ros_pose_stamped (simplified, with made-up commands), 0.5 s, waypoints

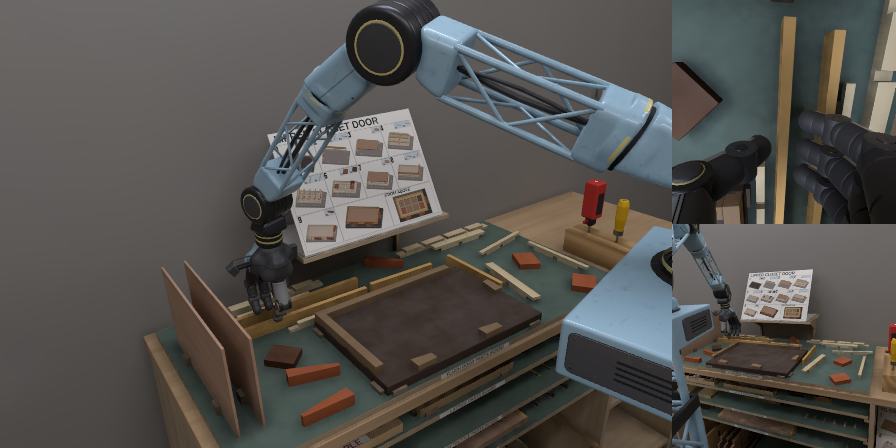R 857 138 930, 10 -3 -99, 96 -27 11, 24, tips 0 -25 176, 30 22 178, 0 22 178, -30 22 178. Base. Camera -25 807 1610, 64 -65 -40, -72 -69 -5
pose: {position: {x: 0.8570, y: 0.1377, z: 0.9305}, orientation: {x: 0.796, y: 0.603, z: 0.032, w: 0.042}}
gripper: {position: 0.0237}
thumb: {thumb_x: 0.0000, thumb_y: -0.0247, thumb_z: 0.1757}
index: {index_x: 0.0303, index_y: 0.0224, index_z: 0.1782}
middle: {middle_x: 0.0000, middle_y: 0.0224, middle_z: 0.1782}
ring: {ring_x: -0.0303, ring_y: 0.0220, ring_z: 0.1783}
base: {forward: 0.0000, left: 0.0000, turn_left: 0.000}

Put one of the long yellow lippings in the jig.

pose: {position: {x: 0.8596, y: 0.1321, z: 0.8946}, orientation: {x: 0.796, y: 0.603, z: 0.034, w: 0.039}}
gripper: {position: 0.0234}
thumb: {thumb_x: 0.0000, thumb_y: -0.0243, thumb_z: 0.1755}
index: {index_x: 0.0303, index_y: 0.0221, index_z: 0.1784}
middle: {middle_x: 0.0000, middle_y: 0.0221, middle_z: 0.1784}
ring: {ring_x: -0.0303, ring_y: 0.0223, ring_z: 0.1784}
base: {forward: 0.0001, left: 0.0000, turn_left: 0.000}
